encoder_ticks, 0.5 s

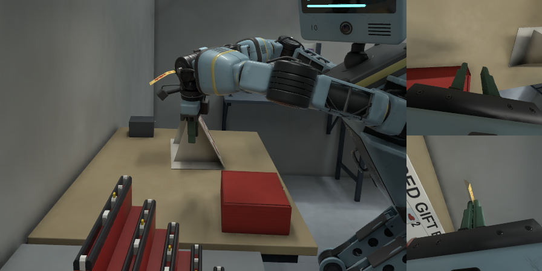R joints 152 41 -113 100 38 -38 -9, 714 -165 337, 93 27 -26, 25 7 97, 0. L joints 139 33 -103 76 117 -81 38, 605 171 184, -1 -26 -97, -5 -97 26, 29. Torso joints 337. Base. Camera 445 1365 484, 11 -96 -24, -99 -12 4
3775,2513,757,3186,2481,1621,1940,0,3635,2422,881,2916,3374,1121,2482,29,337,0,0,2048

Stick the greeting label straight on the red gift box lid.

3775,2513,757,3184,2481,1622,1940,0,3634,2420,881,2913,3374,1121,2481,29,337,-59,81,2083
